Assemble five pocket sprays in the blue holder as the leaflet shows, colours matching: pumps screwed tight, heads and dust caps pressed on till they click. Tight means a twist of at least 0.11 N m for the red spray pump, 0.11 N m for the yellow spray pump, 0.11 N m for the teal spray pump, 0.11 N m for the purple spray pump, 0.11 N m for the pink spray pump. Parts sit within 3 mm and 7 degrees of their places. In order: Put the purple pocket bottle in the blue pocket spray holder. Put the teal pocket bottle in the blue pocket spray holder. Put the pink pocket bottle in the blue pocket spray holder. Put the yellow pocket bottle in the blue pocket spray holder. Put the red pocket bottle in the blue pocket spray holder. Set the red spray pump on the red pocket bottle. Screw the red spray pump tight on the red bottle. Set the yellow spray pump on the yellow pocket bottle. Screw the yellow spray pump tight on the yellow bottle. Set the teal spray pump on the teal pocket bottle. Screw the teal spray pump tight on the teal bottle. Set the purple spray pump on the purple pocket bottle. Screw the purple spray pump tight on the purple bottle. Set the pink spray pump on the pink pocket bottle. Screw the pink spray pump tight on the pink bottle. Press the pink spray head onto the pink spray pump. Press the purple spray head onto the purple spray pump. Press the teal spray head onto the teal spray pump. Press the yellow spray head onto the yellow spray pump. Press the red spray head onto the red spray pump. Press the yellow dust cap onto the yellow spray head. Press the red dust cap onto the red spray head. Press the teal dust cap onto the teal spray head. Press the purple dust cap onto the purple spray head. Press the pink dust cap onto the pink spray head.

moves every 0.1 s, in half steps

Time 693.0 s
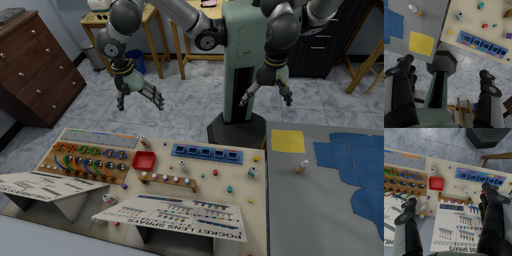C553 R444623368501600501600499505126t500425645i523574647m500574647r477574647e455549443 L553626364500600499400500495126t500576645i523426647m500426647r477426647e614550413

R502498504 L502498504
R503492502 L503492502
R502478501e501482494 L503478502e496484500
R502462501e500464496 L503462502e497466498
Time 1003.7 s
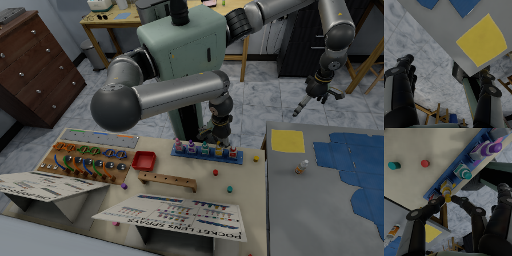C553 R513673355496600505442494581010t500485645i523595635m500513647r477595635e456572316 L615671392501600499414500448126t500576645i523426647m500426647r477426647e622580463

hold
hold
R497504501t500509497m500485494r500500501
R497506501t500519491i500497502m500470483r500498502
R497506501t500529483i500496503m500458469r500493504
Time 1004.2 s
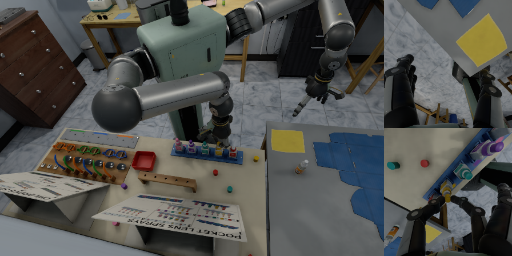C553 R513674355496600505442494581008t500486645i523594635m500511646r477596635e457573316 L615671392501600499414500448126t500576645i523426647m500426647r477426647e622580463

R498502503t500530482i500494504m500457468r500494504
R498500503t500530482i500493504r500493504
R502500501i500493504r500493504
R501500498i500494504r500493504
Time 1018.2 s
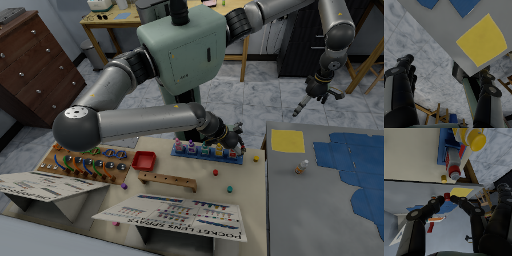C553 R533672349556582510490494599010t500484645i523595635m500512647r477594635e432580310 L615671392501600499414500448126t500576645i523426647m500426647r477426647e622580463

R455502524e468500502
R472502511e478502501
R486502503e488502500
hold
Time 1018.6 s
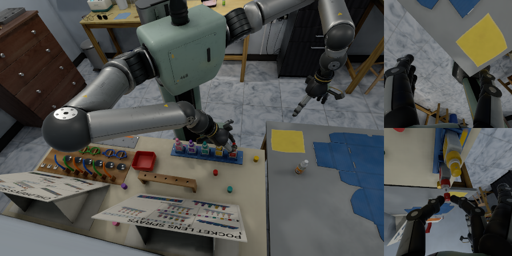C553 R527673352556582511489494599010t500484645i523595635m500512647r477594635e427580311 L615671392501600499414500448126t500576645i523426647m500426647r477426647e622580463

hold
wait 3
R500500500
hold
hold
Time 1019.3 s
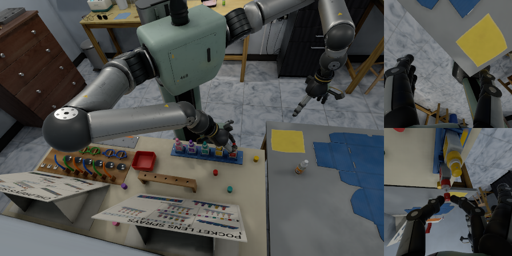C553 R527673352555582511488494599010t500484645i523595635m500512647r477594635e427580311 L615671392501600499414500448126t500576645i523426647m500426647r477426647e622580463

hold
R496502500t500507497m500490496
R494506501500502500500t500512495i500497502m500483492r500498502
R496506502500504500500t500517493i500496503m500476488r500496503
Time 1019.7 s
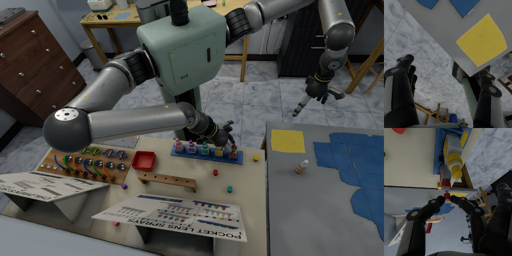C553 R527674352555583511490494599008t500485645i523594636m500511646r477594636e427581311 L615671392501600499414500448126t500576645i523426647m500426647r477426647e622580463

Ri500494504r500494504
R499500502i500494504r500493504
R500500500i500493504r500493504
R498500496i500493504r500494504
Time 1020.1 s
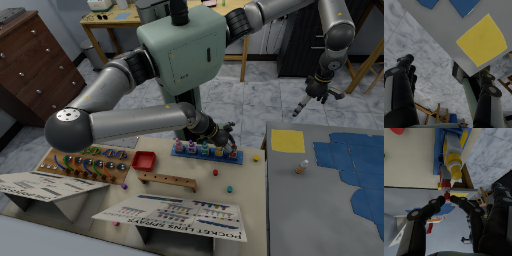C553 R527674352555583510490494599007t500486645i523586640m500511646r477586641e428581310 L615671392501600499414500448126t500576645i523426647m500426647r477426647e622580463

R495500497i500494503r500495503
R493500500i500495503r500494503
Ri500495503r500494503
R498502503
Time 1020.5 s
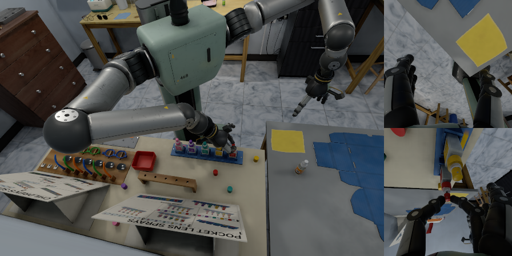C553 R526674351556583510490494599007t500486645i523580644m500511646r477579644e427582310 L615671392501600499414500448126t500576645i523426647m500426647r477426647e622580463

hold
R499506502t500517492i500498501m500474486
R499510502t500520490m500470483
R497512501t500523488m500466479
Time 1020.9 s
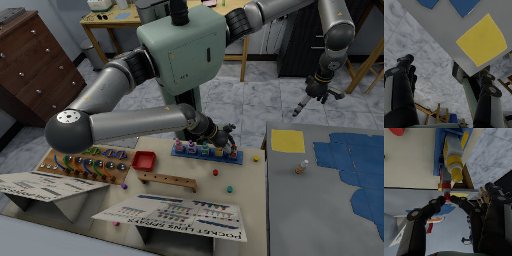C553 R527675352556582510490494599007t500487644i523578645m500511646r477578645e427582310 L615671392501600499414500448126t500576645i523426647m500426647r477426647e622580463

R497514501t500525486m500462475
R497516501t500527485m500459471
R497516501t500530482m500455466
R497514501t500529483
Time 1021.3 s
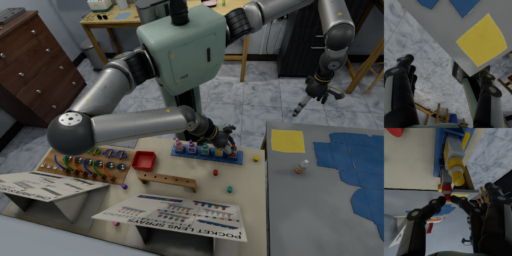C553 R527677351556582510490494599006t500487644i523578645m500511646r477578645e427584310 L615671392501600499414500448126t500576645i523426647m500426647r477426647e622580463

R494510501
R494502501m500456467
R496496502
R499492502
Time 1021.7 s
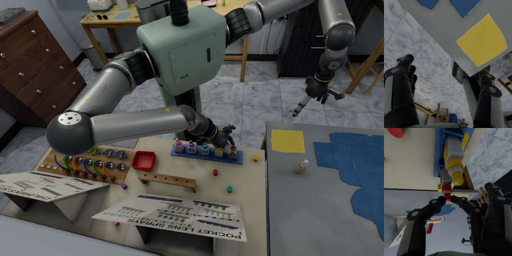C553 R527676351555583510490494599006t500487644i523578645m500511646r477578645e427583310 L615671392501600499414500448126t500576645i523426647m500426647r477426647e622580463

R499490502
R497490501t500524487i500498501m500461473r500498501
Rt500519491i500496502m500467481r500495502
R497498501t500513495m500475488
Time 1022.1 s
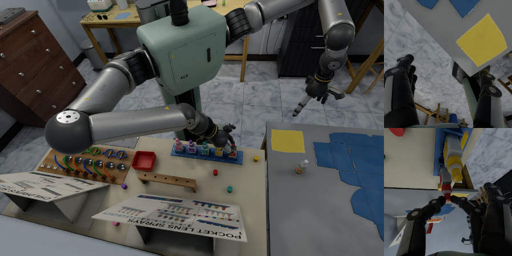C553 R527675351555583510490494599007t500487644i523576646m500511646r477575646e427582310 L615671392501600499414500448126t500576645i523426647m500426647r477426647e622580463

Ri500499500m500476488r500499500
Ri500501499r500502499
R499502502
R499506502t500512495m500480490
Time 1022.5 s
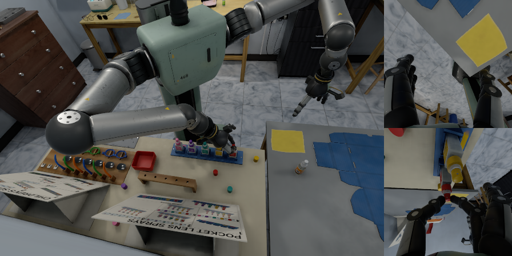C553 R527675351555583510490494599007t500486645i523575646m500511647r477575646e427583310 L615671392501600499414500448126t500576645i523426647m500426647r477426647e622580463

Rt500505498m500492497r500499500
Rt500499500i500499501m500501500
hold
Rt500499500
R497500501t500499500m500500499
Rt500497500i500501499m500502500r500502500
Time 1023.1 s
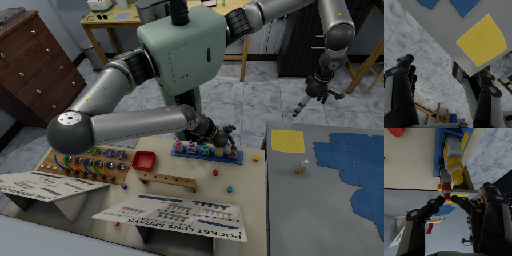C553 R527676351555583510490494599012t500484645i523575647m500513647r477574646e427583310 L615671392501600499414500448126t500576645i523426647m500426647r477426647e622580463

Rt500494500i500509496m500507500r500509496
Rt500494500i500517491m500506500r500517491
Rt500497500i500518490r500519489
Ri500516489m500501500r500516490
